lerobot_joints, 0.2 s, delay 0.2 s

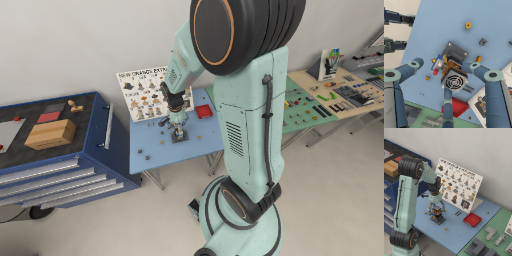R joints 5 13 123 1 37 18, 383 -33 117, 1 0 -100, 92 -39 1, 74, tips 0 -60 146, 33 19 147, -32 19 146. Torso joints 287. Base. Camera 28 164 678, 45 -36 -82, -63 -77 0
{"j1.pos": 4.7, "j2.pos": 13.4, "j3.pos": 122.5, "j4.pos": 0.8, "j5.pos": 36.7, "j6.pos": 17.7, "grip.pos": 52, "thumb_x.pos": 0.0, "thumb_y.pos": -59.5, "thumb_z.pos": 146.5, "index_x.pos": 32.5, "index_y.pos": 18.9, "index_z.pos": 146.5, "middle_x.pos": -32.4, "middle_y.pos": 18.8, "middle_z.pos": 146.1, "t1.pos": 287.1, "forward.pos": 0.0, "left.pos": 0.0, "turn_left.pos": 0.0}

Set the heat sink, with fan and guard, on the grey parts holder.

{"j1.pos": 4.7, "j2.pos": 14.1, "j3.pos": 122.8, "j4.pos": 0.8, "j5.pos": 35.5, "j6.pos": 17.7, "grip.pos": 52, "thumb_x.pos": 0.0, "thumb_y.pos": -60.3, "thumb_z.pos": 146.6, "index_x.pos": 33.1, "index_y.pos": 19.2, "index_z.pos": 147.0, "middle_x.pos": -32.5, "middle_y.pos": 18.9, "middle_z.pos": 146.1, "t1.pos": 287.1, "forward.pos": -0.1, "left.pos": 0.1, "turn_left.pos": 0.0}
